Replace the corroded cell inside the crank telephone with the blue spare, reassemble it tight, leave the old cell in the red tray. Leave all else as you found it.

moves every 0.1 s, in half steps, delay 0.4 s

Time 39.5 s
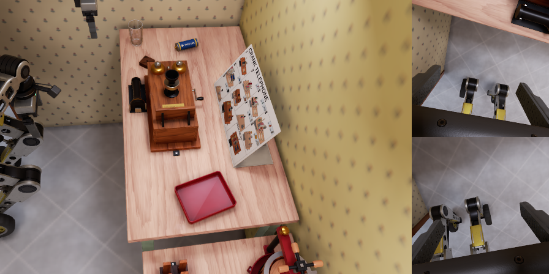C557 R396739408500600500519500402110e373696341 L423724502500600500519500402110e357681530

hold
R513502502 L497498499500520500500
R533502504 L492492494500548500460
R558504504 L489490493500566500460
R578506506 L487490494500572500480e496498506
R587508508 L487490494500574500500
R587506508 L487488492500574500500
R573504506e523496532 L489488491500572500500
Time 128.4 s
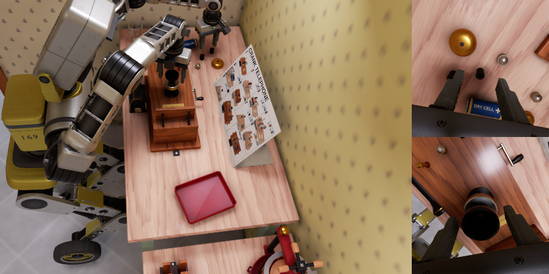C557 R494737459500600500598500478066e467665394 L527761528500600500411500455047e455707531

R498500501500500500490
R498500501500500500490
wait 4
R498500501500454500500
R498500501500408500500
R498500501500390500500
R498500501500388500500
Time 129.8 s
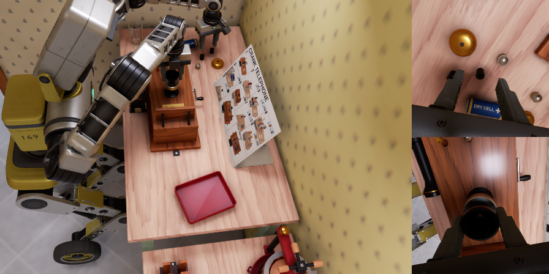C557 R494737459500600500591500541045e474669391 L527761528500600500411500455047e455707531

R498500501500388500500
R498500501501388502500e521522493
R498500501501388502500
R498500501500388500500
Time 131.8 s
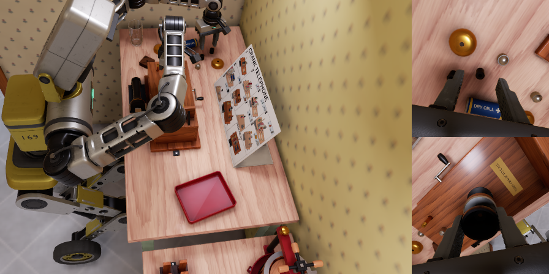C557 R494737459500600500488500401045e494694388 L527761528500600500411500455047e455708531

R500500500500424500500
R498500501500456500513
R498500501500480500500
R500500500
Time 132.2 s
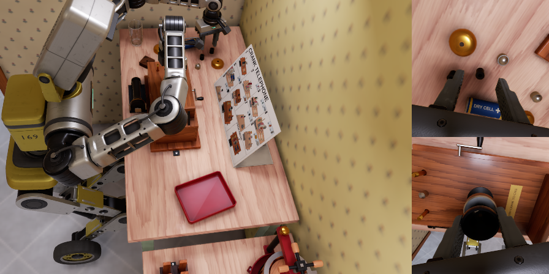C557 R494737459500600500566500424045e495697389 L527761528500600500411500455047e455707531

hold
R500500500500508500500
R500500500500548500500
R500500500500588500500
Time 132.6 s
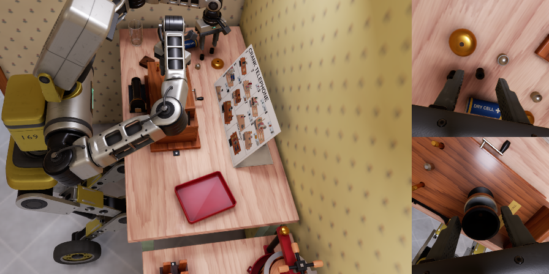C557 R494737459500600500585500447058e495698389 L527761528500600500411500455047e455707531

R500500500500608500500
R500500500500612500500
R500500500500612500500e492478496
R500500500500610500500
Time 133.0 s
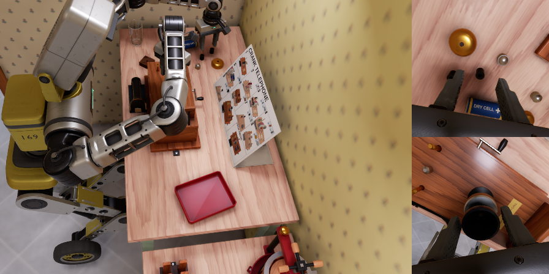C557 R494737459500600499570500429058e495696389 L527761528500600500411500455047e455707531

R500500500500610500500
R500500500500612500500
R500500500500612500500
R500498500500610500500
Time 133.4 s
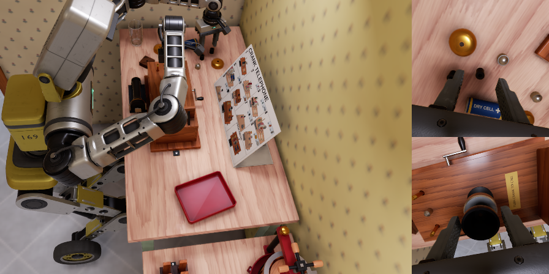C557 R494737459500600500495500400058e493692388 L527761528500600500411500455047e455707531

R500500500500610500500e488476495
R500500500500612500500
R500500500500612500500
R500500500500612500500
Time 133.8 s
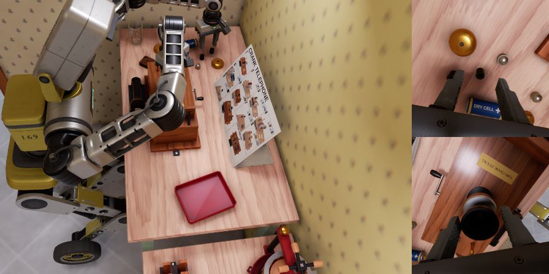C557 R494737459500600500423500437058e492689388 L527761528500600500411500455047e455707531

R500500500500610500500
R500500500500610500500e482474502
R500500500500612500500
R500498500500612500500
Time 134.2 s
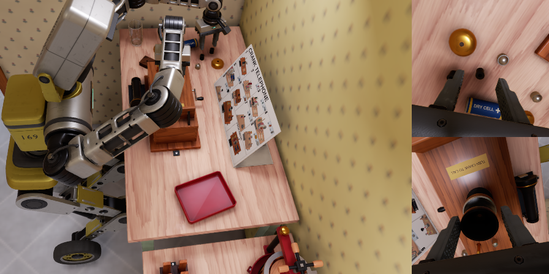C557 R494737459500600500401500515058e489684387 L527761528500600500411500455047e455707531

R500500500500610500500
R500500500500610500500
R500500500500612500500
R500500500498612501500e470474512
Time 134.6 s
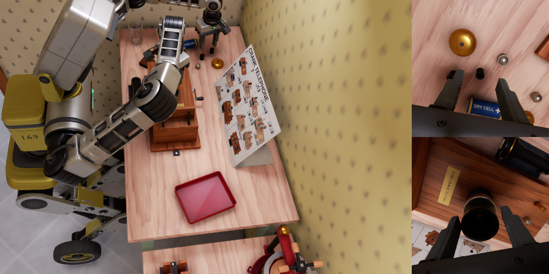C557 R494737459500600500445500583058e485678387 L527761528500600500411500455047e455707531

R500500500498610501500
R500500500500610500500
R500500500500612500500
R500500500500612500500
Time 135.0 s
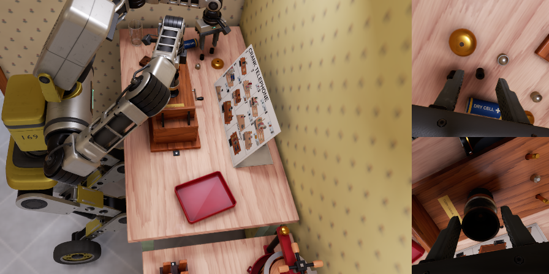C557 R494737459500600500524500597058e480673389 L527761528500600500411500455047e455707531

R500500500500610500500
R500500500500604500500
R500500500500576500500
R500498500500544500460
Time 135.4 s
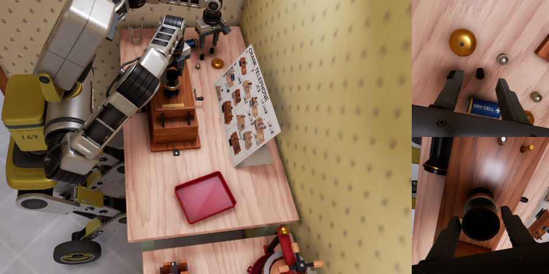C557 R494737459500600500588500547058e473669391 L527761528500600500411500455047e455707531

R500500500500520500460
R500500500500506500460
R498500501500500500490
R498500501500500500490
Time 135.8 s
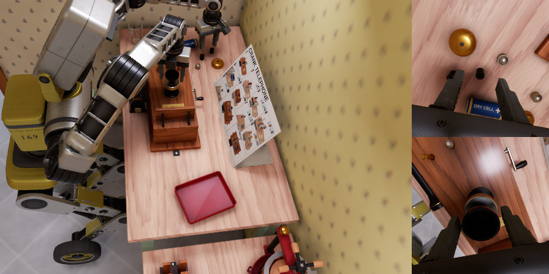C557 R494737459500600500599500484058e468666393 L527761528500600500411500455047e455707531

R498500501500500500490
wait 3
R498500501500452500500
R498500501500406500500
R498500501500388500500e530516488
R498500501500388500500
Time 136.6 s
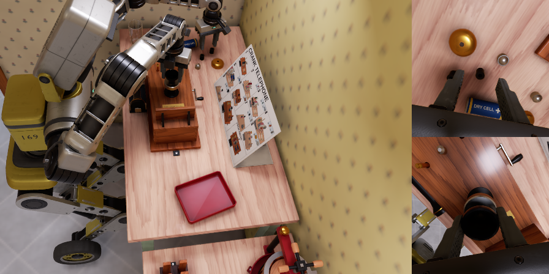C557 R494737459500600500597500478046e468666394 L527761528500600500411500455047e455707531

R498500501500388500500
R498500501500386500500
R498500501500386500500
R498500501500388500500
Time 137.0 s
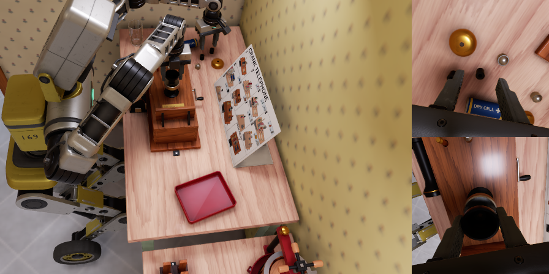C557 R494737459500600500591500541046e474669391 L527761528500600500411500455047e455707531

R498500501500388500500
R498500501501388502500
R498500501501386502500e522522495
R498500501500386500500
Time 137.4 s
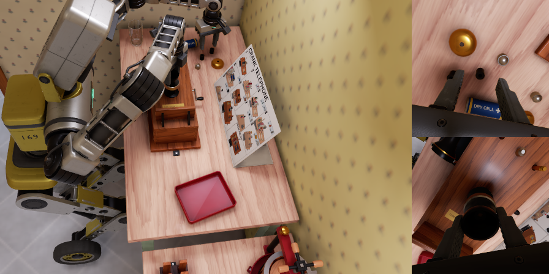C557 R494737459501600500531500595046e481674389 L527761528500600500411500455047e455707531

R498500501500388500500
R498500501500390500500
R498500501500388500500
R497500499500388500500
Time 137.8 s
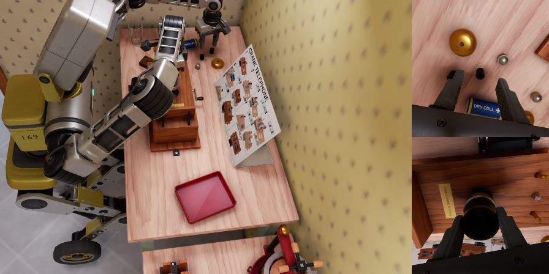C557 R494737459500600500450500587046e486679388 L527760528500600500411500455047e455707531

R497500499500388500500
R497500499500388500500
R498500501500388500500e509518501
R498500501500388500500
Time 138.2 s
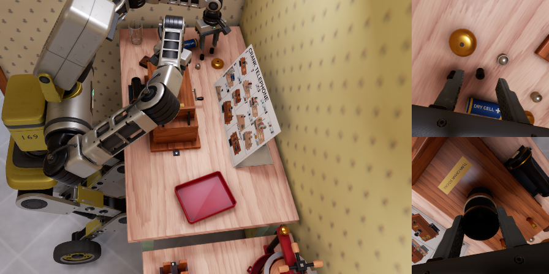C557 R494737459500600500402500521046e490685387 L527761528500600500411500455047e455707531

R498500501500390500500
R499500498500390500500
R500500500500388500500
R500500500500388500500
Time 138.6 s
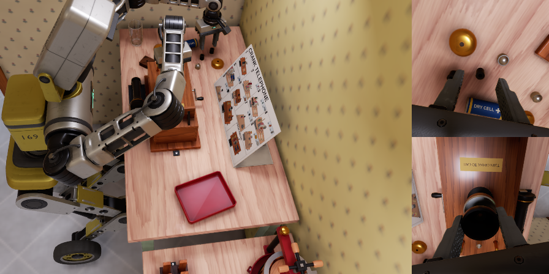C557 R494737459500600500419500442046e492689388 L527761528500600500411500455047e455707531

R500500500500388500500
R500500500500388500500
R500500500500388500500
R500500500500394500500
